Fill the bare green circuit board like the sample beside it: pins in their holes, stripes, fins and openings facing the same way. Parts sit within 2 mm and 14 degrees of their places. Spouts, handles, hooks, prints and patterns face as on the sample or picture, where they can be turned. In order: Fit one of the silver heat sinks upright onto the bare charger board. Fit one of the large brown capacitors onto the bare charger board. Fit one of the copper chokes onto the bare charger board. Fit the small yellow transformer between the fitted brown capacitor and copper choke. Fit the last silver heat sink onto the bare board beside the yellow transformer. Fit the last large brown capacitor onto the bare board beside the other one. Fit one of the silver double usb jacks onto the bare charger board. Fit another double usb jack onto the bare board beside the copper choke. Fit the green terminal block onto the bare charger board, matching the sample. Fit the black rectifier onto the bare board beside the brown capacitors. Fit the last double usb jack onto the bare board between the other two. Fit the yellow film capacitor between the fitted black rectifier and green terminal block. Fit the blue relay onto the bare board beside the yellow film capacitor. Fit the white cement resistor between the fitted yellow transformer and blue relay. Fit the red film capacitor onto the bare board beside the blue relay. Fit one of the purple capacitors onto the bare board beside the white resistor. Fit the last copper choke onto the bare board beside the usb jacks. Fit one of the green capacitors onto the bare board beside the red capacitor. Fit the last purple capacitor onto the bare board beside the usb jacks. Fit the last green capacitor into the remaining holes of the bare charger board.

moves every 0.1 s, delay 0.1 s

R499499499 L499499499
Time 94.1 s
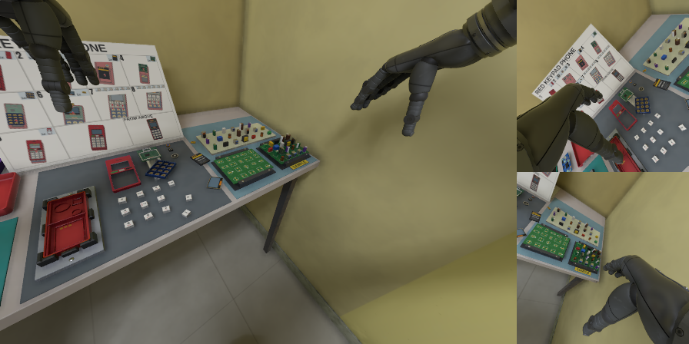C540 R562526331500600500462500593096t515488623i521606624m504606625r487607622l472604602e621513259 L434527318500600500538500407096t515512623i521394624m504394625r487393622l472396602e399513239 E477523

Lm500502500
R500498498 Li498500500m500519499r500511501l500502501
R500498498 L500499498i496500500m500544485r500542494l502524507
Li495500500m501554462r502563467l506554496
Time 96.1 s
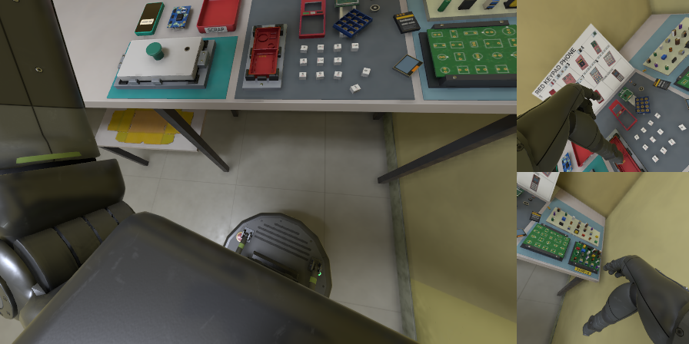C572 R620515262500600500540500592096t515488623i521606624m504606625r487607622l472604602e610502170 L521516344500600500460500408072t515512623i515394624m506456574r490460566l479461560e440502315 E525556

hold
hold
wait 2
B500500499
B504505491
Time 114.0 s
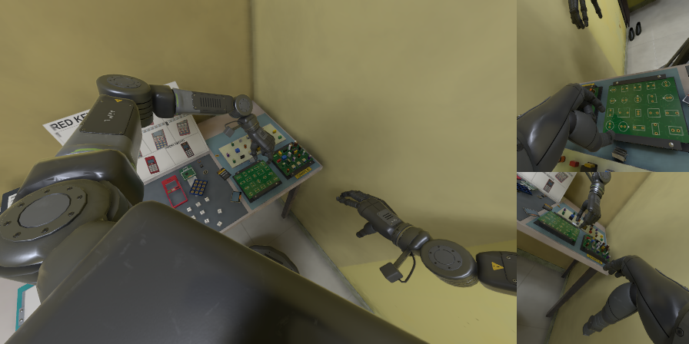C558 R568630291488595527463470588096t515488623i521606624m504606625r487607622l472604602e628532231 L500641353495599488407500536023t515480624i515427626m506457574r490460566l479461560e421562335 E526557

L489499508495475501500
L489499508495475501500
L489499508496476500500e485494494
L489500508496476500500
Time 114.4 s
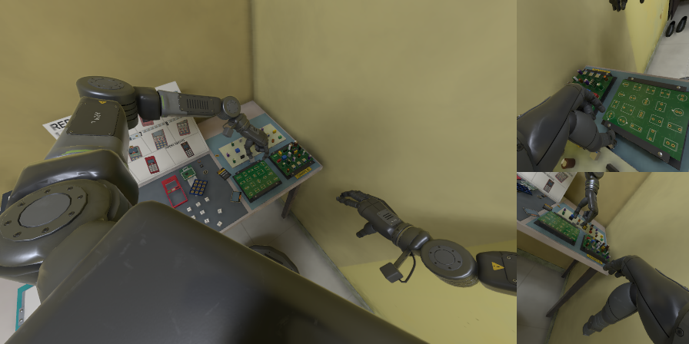C558 R568630291488595527463470588096t515488623i521606624m504606625r487607622l472604602e628532231 L496641356499598480400500504023t515480624i515427626m506457574r490460566l479461560e415561333 E526557

L490499507495476499500
L490499507495477499500
L491500506496481499500
L493501504498485499500
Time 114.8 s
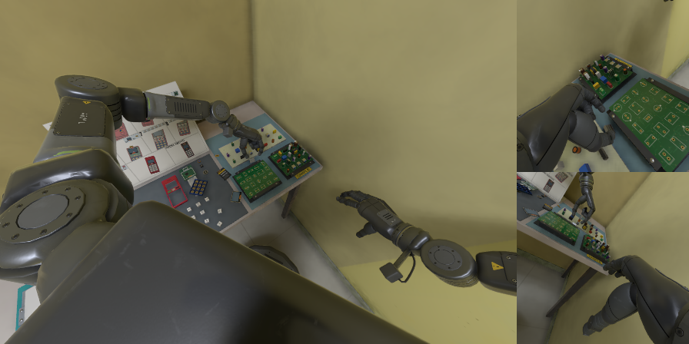C558 R568630291488595527463470588096t515488623i521606624m504606625r487607622l472604602e628532231 L492641360510596474406500466023t515480624i515427626m506457574r490460566l479461560e407559329 E526557

R500499499 L496505501499492499500
L498507501499497500500
L500507500500499500500
L501504499
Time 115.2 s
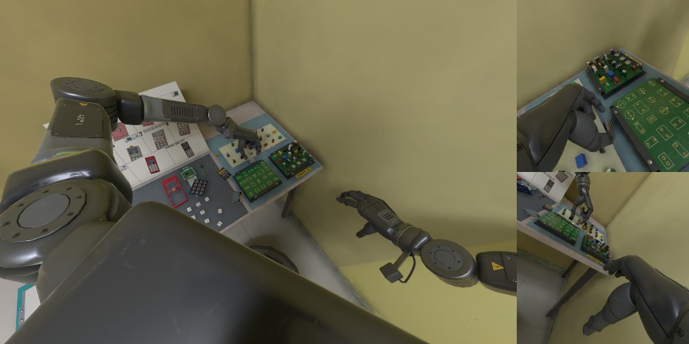C558 R568630291488595527463470588096t515488623i521606624m504606625r487607622l472604602e628532231 L491644361512596473409500459023t515480624i515427626m506457574r490460566l479461560e406559329 E526557

L500501499
hold
hold
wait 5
L500504498t500497500i500504500
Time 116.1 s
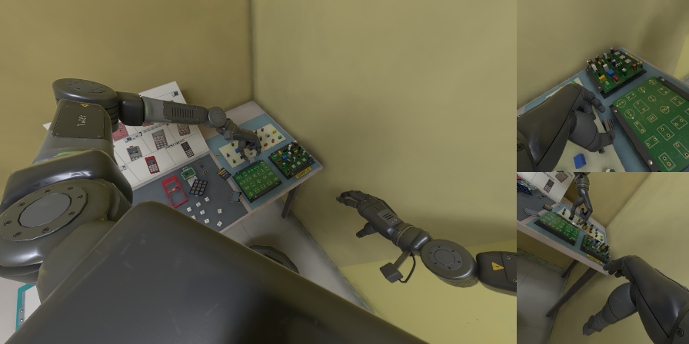C558 R568630291488595527463470588096t515488623i521606624m504606625r487607622l472604602e628532231 L491645361512596474409500458023t515480624i515427626m506457574r490460566l479461560e407560328 E526557

L500510498t500496500i500506500
L500512499t500496501i500506500e506505503
L500511500t500496501i500506500
L501506500500500500500t500496500i500506500
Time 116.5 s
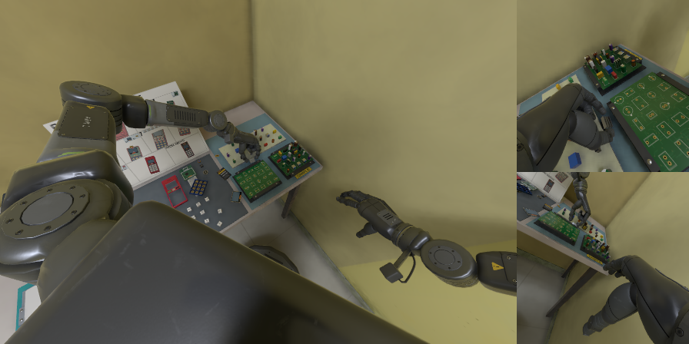C558 R568630290488595527463470588096t515488623i521606624m504606625r487607622l472604602e628532231 L491649361512596474409500458016t515476625i515433626m506457574r490460566l479461560e408562329 E526557

L501503499t500494500i501506500
Lt500494500i501506500
Lt500498499i500503499
Lt500495498i501507498m500500499l500500499
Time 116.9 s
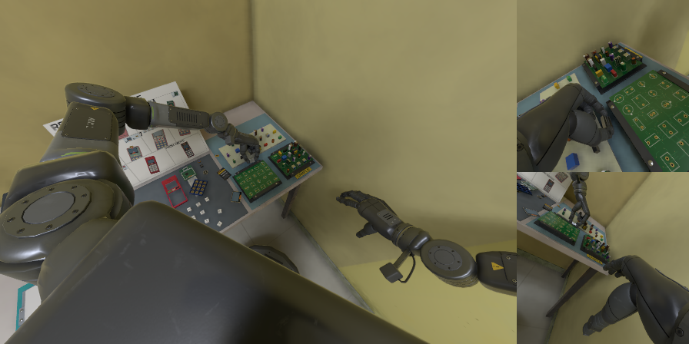C558 R568630291488595527463470588096t515488623i521606624m504606625r487607622l472604602e628532231 L491651361512596473409500459010t515472625i516438626m506457574r490460566l479461560e409563329 E526557

Lt500490497i501511496m500500497r500500497l500500497
Lt501488497i502512496
Lm500500497r500500497l501500497
Lt501487497m500500497r500500497l501499498
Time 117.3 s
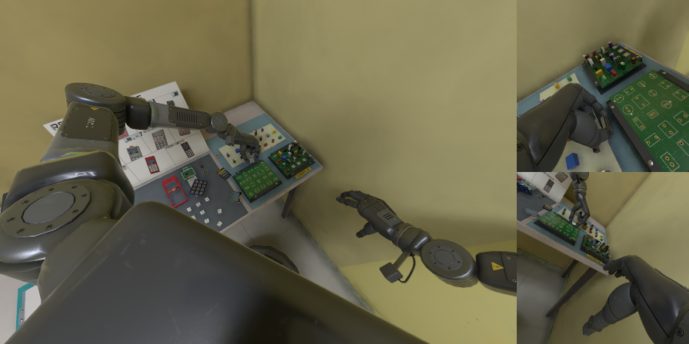C558 R568630291488595527463470588096t515488623i521606624m504606625r487607622l472604602e628532231 L491651361512596473409500459009t515472624i516439625m507456571r491460563l479461556e409563329 E526557

L500498499m500500497l501499498
L500494499m500500497r499500497l500500498
L500490500
L500483500m500500497r500499497l500500498
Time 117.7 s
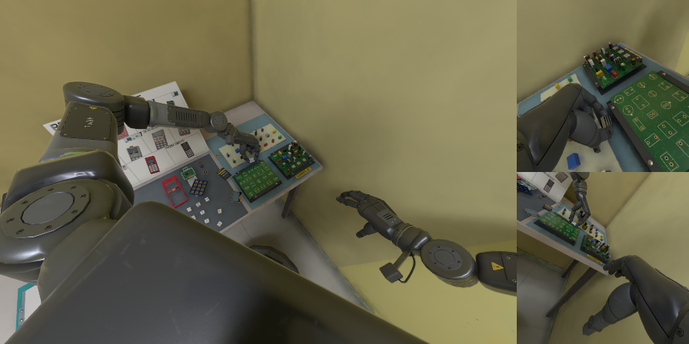C558 R568630291488595527463470588096t515488623i521606624m504606625r487607622l472604602e628532231 L491649361512596473409500458009t515472624i516439625m507456568r490460560l479460554e408562329 E526557

L500478499
L500483499500501500500t502488497m500500497r500499498l500499498
L500492497501502501500
L502496495504506502500
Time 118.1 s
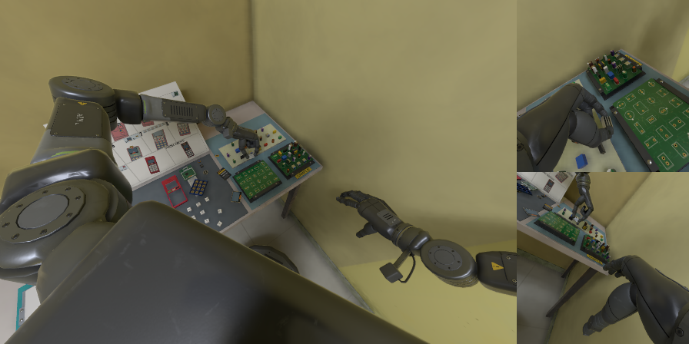C558 R568630291488595527463470588096t515488623i521606624m504606625r487607622l472604602e628532231 L491643361512596473409500459009t515472624i516439625m507456565r490459557l479459552e406559329 E526557

L503498491507511503500t501487497m500499498r500499499l500499499
L504499487510516503500
L504498484513519503500e502493502
L504498483515520502500e502492502
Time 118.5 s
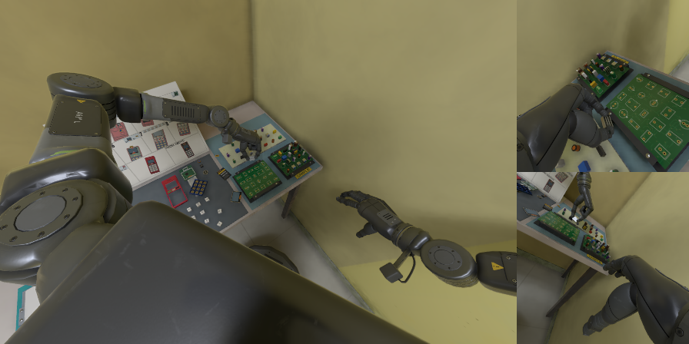C558 R568630290488595527463470588096t515488623i521606624m504606625r487607622l472604602e628532231 L492642357504599484403500477010t516472625i516439625m507455562r490458556l478458551e407557329 E526557

L504499482515521502500
L503499482515521501500
L503499483515521499500
L502499483514520498500
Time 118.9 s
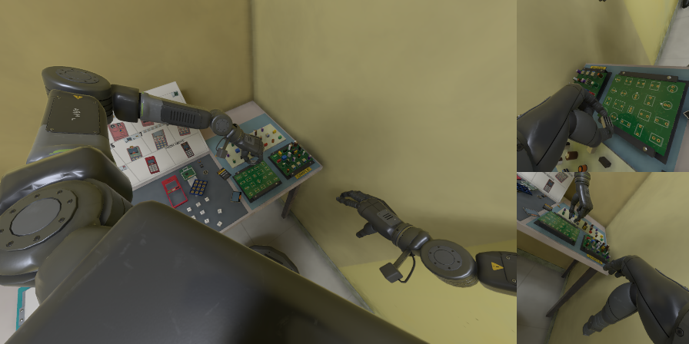C558 R568630291488595527463470588096t515488623i521606624m504606625r487607622l472604602e628532231 L493642350501600507400500509010t516472625i516439625m507455562r490458556l478458551e407555329 E526557

L502500483514520497500
L502500483514521495500
L501500483513521494500
L501500485511518494500
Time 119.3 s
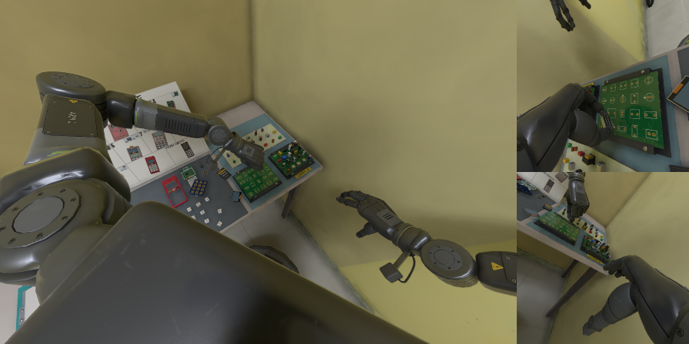C558 R568630291488595527463470588096t515488623i521606624m504606625r487607622l472604602e628532231 L495642343514595529410500544010t516472625i516439625m507455562r490458556l478458551e402557326 E526557

L500501488509515495500
L500504491506510496500e498503498
L501506496503505498500
L501506498
